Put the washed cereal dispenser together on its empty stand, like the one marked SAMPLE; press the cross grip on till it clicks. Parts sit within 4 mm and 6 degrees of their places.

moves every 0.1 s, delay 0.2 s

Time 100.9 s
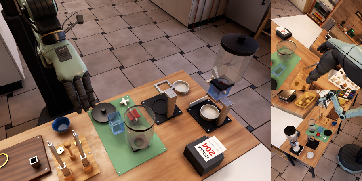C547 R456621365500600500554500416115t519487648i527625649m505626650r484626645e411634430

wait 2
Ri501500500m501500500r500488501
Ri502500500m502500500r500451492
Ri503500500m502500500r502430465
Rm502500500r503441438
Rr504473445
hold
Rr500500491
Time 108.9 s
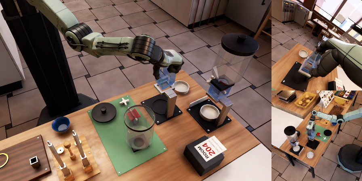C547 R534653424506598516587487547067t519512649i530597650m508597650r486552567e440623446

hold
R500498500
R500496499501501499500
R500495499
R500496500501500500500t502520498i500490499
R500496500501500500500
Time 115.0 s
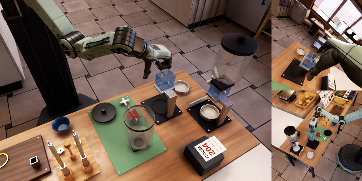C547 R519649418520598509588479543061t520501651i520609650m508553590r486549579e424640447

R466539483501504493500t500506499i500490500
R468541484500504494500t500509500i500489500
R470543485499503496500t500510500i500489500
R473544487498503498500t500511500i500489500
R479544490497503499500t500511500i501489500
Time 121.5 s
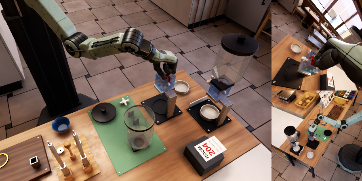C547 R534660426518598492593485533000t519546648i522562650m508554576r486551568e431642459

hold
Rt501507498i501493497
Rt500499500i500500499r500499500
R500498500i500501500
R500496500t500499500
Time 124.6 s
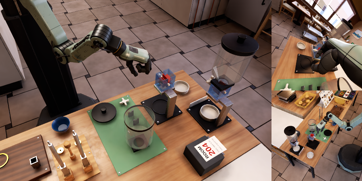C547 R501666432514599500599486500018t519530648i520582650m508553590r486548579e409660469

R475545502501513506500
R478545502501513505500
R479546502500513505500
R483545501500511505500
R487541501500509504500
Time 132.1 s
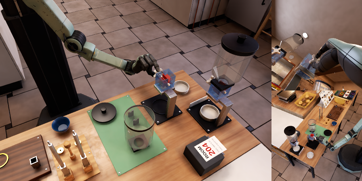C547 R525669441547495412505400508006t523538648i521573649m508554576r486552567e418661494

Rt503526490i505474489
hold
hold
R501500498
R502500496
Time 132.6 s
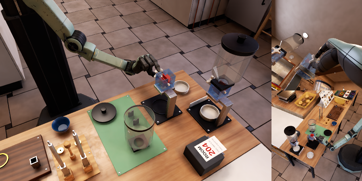C547 R526669441547495412505400508005t523539648i524573650m508554576r486552567e418661494

R503500495
R503500495
R503501494t502526490i502472488
R503502493
R504504492t504526490i500469486
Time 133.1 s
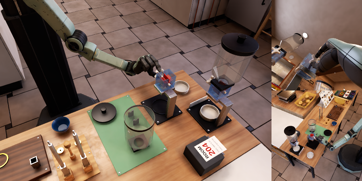C547 R526668439547495412504400508004t522540647i527574650m508554576r486552567e420660494

R506505491t508525491i493469485
Rt511524491
Rt506524491i502469487
R500504494
R497502498t506523492i503470488
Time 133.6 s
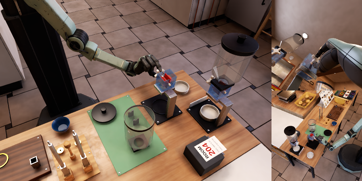C547 R527668439548494412504400509003t516542646i523575650m508554576r486552567e422659493

R497502501
R498502504t507522492i498473489
R499501504t508521493i495477490
R499500502501500500500t509520493i495479491
Rt509519494i498480492
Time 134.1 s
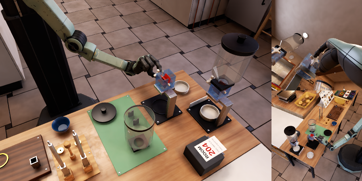C547 R526669440547495412505400508004t515540647i526572650m508554576r486552567e419660494

Ri501481493
Rt505519494i502483494
Rt503513497i501490497m500501499
Rt502510497i501493498
R500500500497500505500t502511497i501492498
R501499500493500511500i501491497
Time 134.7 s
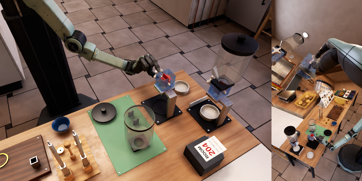C547 R526669441547496412505400507007t518538648i521573650m508554575r486552567e418661494

R500499500491500515500t502512497i502488497m500500501
R500499500491500516500
R500500501491500516500t501505499i501495499m500499500
R500500501492500516500t501500500i499500500m500500499
R499500500492499515500t500499500i499501500
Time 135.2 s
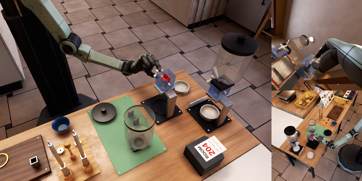C547 R526668441548496412528406520007t518538648i521574650m508554576r486552567e407666494

R499500500491499515500i500501500
R499500500493499511500t500499500i500501500
R500500499t500498500i500502500
R498500504t501494500i499507499m500500502r500499502
R494500512t501492500m500500505r500498506
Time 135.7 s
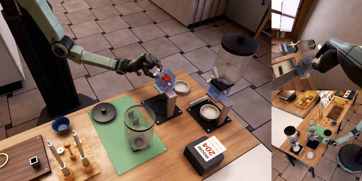C547 R526668441549496413550420532010t518536648i521576651m508554575r486552567e399668494

R491500517t501494500m500498509r500497508
R490499517t501498500m500498509r500498508
R493500511m499499508r500499506
Rm499500506r500500504
Rm500500503
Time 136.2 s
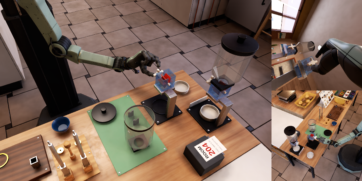C547 R522668448550496413550420532020t519529648i520583650m508552584r486548576e393670496

Rm500500502
hold
hold
hold
hold
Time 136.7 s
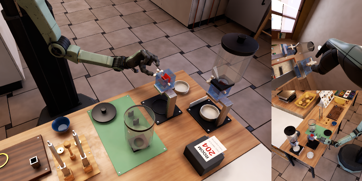C547 R522668448550496413550419532020t519529648i520583650m508552589r486548579e394670496

hold
hold
hold
hold
hold
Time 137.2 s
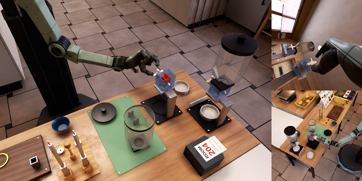C547 R522668448550496413550419532020t519529648i520583650m508552589r486548579e394670496

hold
hold
hold
hold
hold
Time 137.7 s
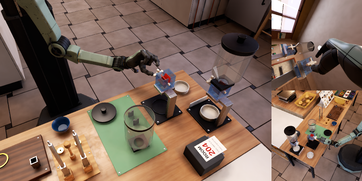C547 R522668448550496413550419532020t519529648i520583650m508552589r486548579e394670496

hold
hold
hold
hold
hold
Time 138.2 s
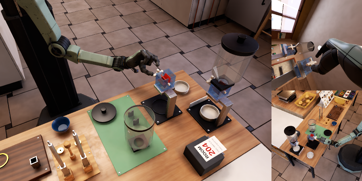C547 R522668448550496413550419532020t519529648i520583650m508552589r486548579e394670496

hold
hold
hold
hold
hold
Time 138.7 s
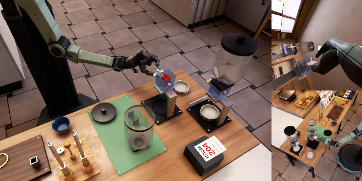C547 R522668448550496413550419532020t519529648i520583650m508552589r486548579e394670496

hold
hold
hold
hold
hold
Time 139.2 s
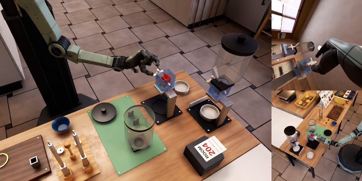C547 R522668448550496413550419532020t519529648i520583650m508552589r486548579e394670496

hold
hold
hold
hold
hold
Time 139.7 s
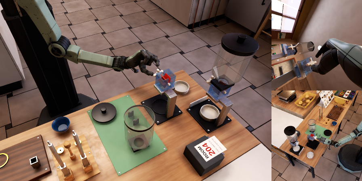C547 R522668448550496413550419532020t519529648i520583650m508552589r486548579e394670496

hold
hold
hold
hold
hold
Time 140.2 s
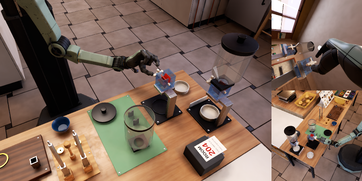C547 R522668448550496413550419532020t519529648i520583650m508552589r486548579e394670496

hold
hold
hold
hold
hold
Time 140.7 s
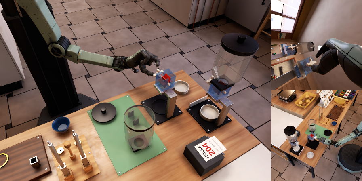C547 R522668448550496413550419532020t519529648i520583650m508552589r486548579e394670496

hold
hold
hold
hold
Rt500500501
Rt500490502i499513500m500501506r500500502
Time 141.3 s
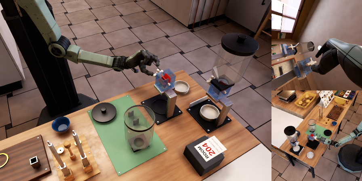C547 R522668448550496413550419532020t519529648i520583650m508552589r486548579e394670496

Rt499467501i499537496m498518530r499502518
Rt500444489i500558483m497560545r497533549
Rt499443479i507554478m496591531r496579551
Rt499461479i505530484m498578508r498595525
Rt500480485i506516490m501543494r501570497
Rt503490491m501519493r501535486
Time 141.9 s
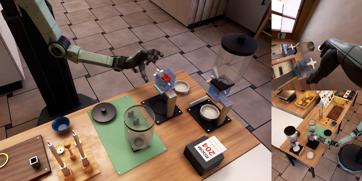C547 R522668448550496413550419532115t519470637i523646633m504625637r483601637e394670496

Rm501509496r501515491
Ri501501499
R499500501500501501500t500502501i501497503m500498503r500499502
R495500503500502503500t500506504i500493506m500493506r500493507
R490500504500503505500t500508508i500490509m500490509r500490509
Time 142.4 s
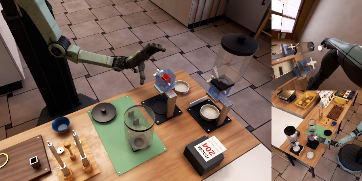C547 R522668448549496413550420532115t520456626i527655627m505655628r484655623e393670496

R480500501500505509500t500511509i500489509m500489509r500489509
R472500494500507512500t500511508i500489509m500489509r500489509
R466502483500507514500t500511507i500489508m500490508r500490508
R464504472500508516500i500495504m500495504r500496503
R466507465500509516500t500505503i500496503m500496502r500497502
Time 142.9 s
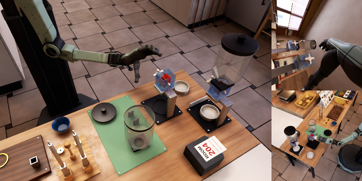C547 R510669445540505408568431526115t520471638i527639641m505639642r484639638e379672498

R470510461500508516500
R475513459499508517500t500498500i500498501m500498501
R480515459499508517500t500501499i500493502m500496501
R489518459499508517500t500499499i501500500m500501500
R498519460499508517500t500503501i500499500m501500500
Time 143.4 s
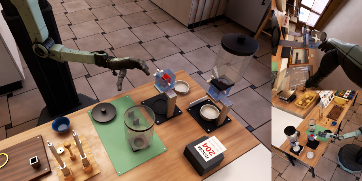C547 R494676424523514404589457515115t520476641i527633644m505634645r484636640e370672499

R508522462498507517500t500501501i500503499m500502500
R517523464498507517500t500501501
R524522467499507517500
R526519471499506515500i500501500
R520513479499504511500
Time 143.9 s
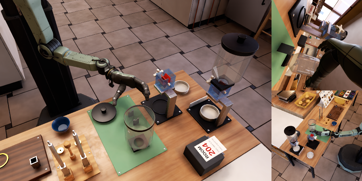C547 R497686404506515401599485504115t519478642i527634644m505635645r484636640e387671492

R512507487500503507500
R506503495
R502500499501500501500
hold
R500500500500500500500
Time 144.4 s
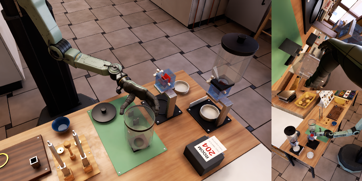C547 R504691396498514401600500498115t519478642i527635644m505635645r484636640e397668487

hold
hold
R500500493
R500500484
R499501474
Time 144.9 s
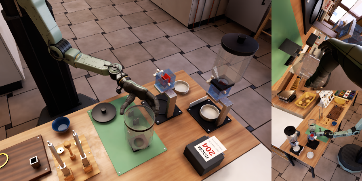C547 R504691396498514401600500498115t519478642i527635644m505635645r484636640e397668487

R500500468
R499501469
R499500473
R499500479
R500499484t500501501i500498501m500498501r500499501
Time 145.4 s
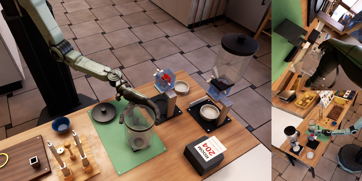C547 R504692381498514401600500498115t519478642i527635644m505635645r484636640e402666480

R500500489t500505503i500494503m500494503r500495503
R500500494t500508505i500491505m500491505r500492505
R500500497t500511505i500490505m500490504r500490505
Rt500511503i500489503m500489502r500489503
Rt500507502i500497501m500501500r499495501
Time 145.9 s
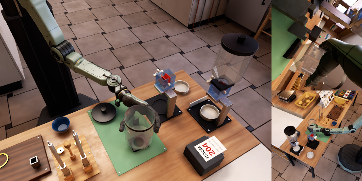C547 R504692374498514401600500498115t519483646i527629648m505626649r484628644e404664477

Rt500516504i499493502m500499500
Rt500526505i499490503m500497500r500496501
Rt500527505i499486504m500493501
Ri500485504
Rr501494502
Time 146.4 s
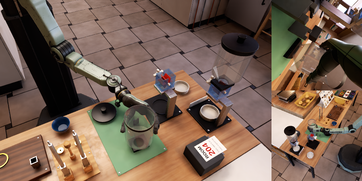C547 R504692374498514401600500498115t519487647i527627648m505626649r484626645e404664477

hold
hold
R499496500
R499491501
R501480502
R503469504t497525504r500496501
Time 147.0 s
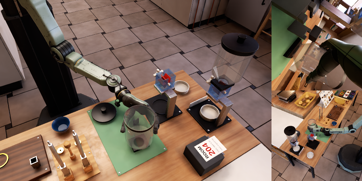C547 R503690374498514401600500498115t521487647i528627648m505625649r484625646e403665478

R505461508502499499500
R507458512503499499500
R510455517502499500500
R512453521503498500500
R513452523503498499500
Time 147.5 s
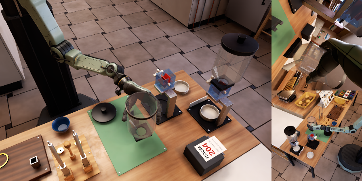C547 R507670379499517402600500499115t520487647i528627648m505625649r484625645e404665479

R514452524503499499500
R515453525504499499500
R516454526504498499500t496524504
R517456527504498499500
R518458529504499499500
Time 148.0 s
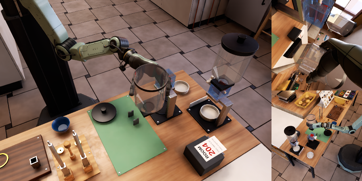C547 R515644393503525403600498503115t520487647i528627648m505625649r484626645e412662480

R520462532504499499500
R523467535504498498500
R524477535504498498500
R523488533504498499500
R517498525503499500500
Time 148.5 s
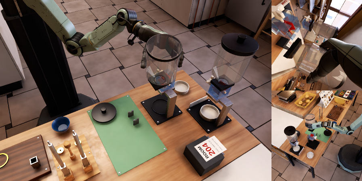C547 R527626412507532406600496506115t519487647i528627648m505626649r484626645e426654482

R510503516502499499500
R505505508
hold
hold
hold
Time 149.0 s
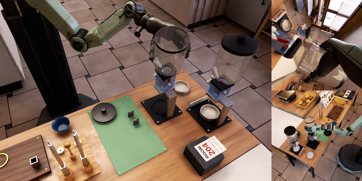C547 R533627420509535407600495507115t519487647i528627648m505626649r484626645e429653485

R499503500500499500500
R498507500
R498507500
R500505501
R501503504t498524504i499486504r501494501
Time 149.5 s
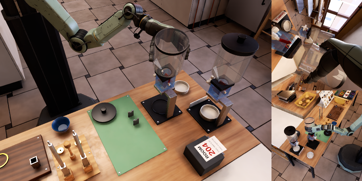C547 R533629420510535407600495508115t519487647i528627648m505626649r484626645e427654485

R501500508
R502499509
R502500508
R501501506498500500500
R500503506497499500500
